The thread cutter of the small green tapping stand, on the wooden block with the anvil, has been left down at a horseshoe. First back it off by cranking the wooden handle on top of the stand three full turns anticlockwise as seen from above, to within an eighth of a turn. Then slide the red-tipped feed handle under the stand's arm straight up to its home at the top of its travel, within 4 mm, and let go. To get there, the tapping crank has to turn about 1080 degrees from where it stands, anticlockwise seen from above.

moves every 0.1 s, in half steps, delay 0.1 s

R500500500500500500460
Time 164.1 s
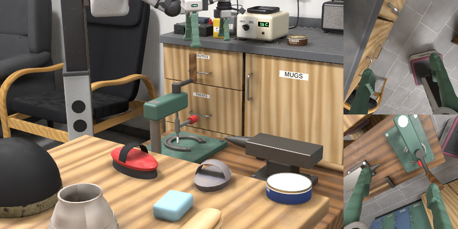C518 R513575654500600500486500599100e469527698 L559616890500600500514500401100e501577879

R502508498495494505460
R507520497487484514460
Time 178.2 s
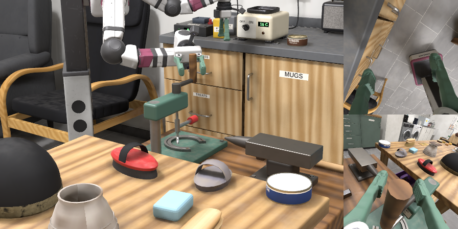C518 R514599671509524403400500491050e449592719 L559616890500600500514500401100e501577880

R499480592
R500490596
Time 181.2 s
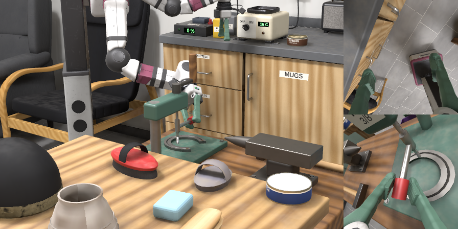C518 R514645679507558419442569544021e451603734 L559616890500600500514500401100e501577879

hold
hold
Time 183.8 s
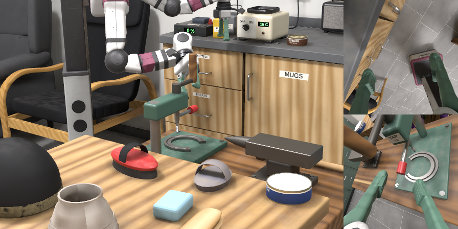C518 R513623697508557419442569543050e450605739 L559616890500600500514500401100e501577880

hold
hold
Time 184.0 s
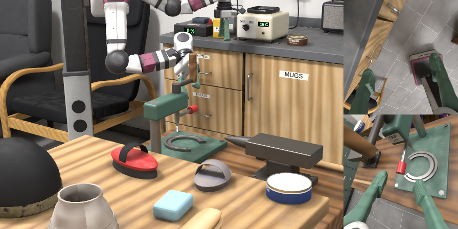C518 R512623697507558419442569543050e450606740 L559616890500600500514500401100e501577879

hold
hold
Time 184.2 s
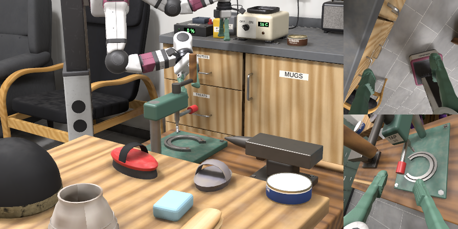C518 R512623697507557418442569543050e450606740 L559616890500600500514500401100e501577879

hold
hold
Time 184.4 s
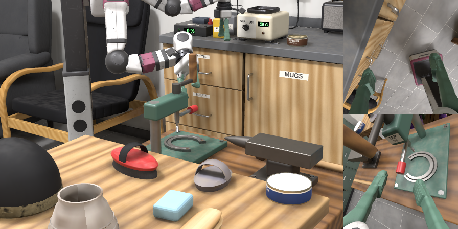C518 R512623697507557418442569543050e450606740 L559616890500600500514500401100e501577879

hold
hold
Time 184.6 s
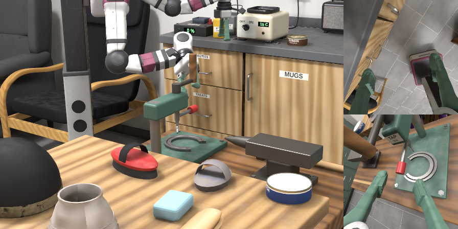C518 R512623697507557418442569544050e450606740 L559616890500600500514500401100e501577879

R500498500
hold
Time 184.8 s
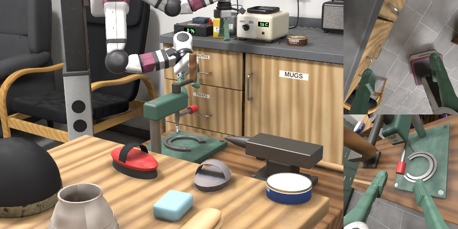C518 R512623697507557418442569543050e450606740 L559616890500600500514500401100e501577879

hold
hold
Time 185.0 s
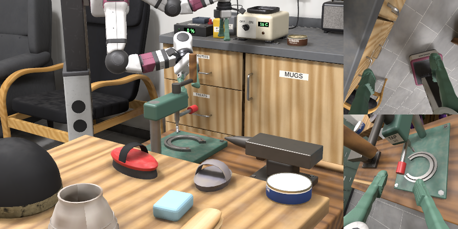C518 R512623697507558419442569543050e450606740 L559616890500600500514500401100e501577879

hold
hold
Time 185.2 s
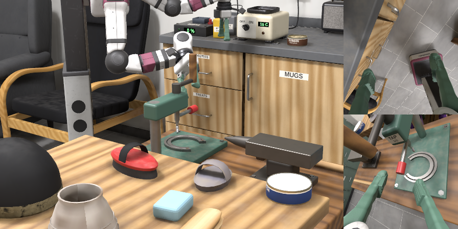C518 R512623697507557418442569543050e450606740 L559616890500600500514500401100e501577879

hold
hold
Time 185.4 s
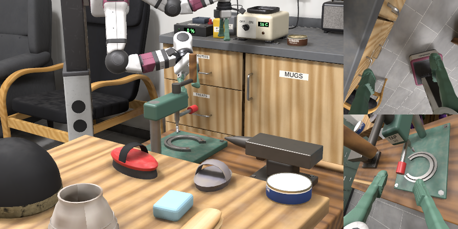C518 R512623697507557418442569543050e450606740 L559616890500600500514500401100e501577879

done
